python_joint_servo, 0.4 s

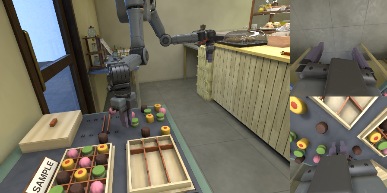R joints 3 7 98 89 -33 -96 -38, 43 -670 1001, 0 -1 -100, -46 -89 0, 14. L joints 19 2 4 79 2 -98 -6, 541 286 1037, 0 0 -100, 0 -100 0, 94. Torso joints 695. Base. Camera 231 -1260 1369, -16 91 -39, 99 14 -8
right.servo_j([0.047, 0.115, 1.715, 1.559, -0.570, -1.678, -0.670])
right.gripper.move(0.014)
left.servo_j([0.333, 0.028, 0.065, 1.373, 0.036, -1.708, -0.106])
left.gripper.move(0.094)
torso.move(0.695)
base.move(0.000, 0.000, 0.000)

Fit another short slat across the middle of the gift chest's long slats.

right.servo_j([0.057, 0.012, 1.819, 1.682, -0.478, -1.693, -0.562])
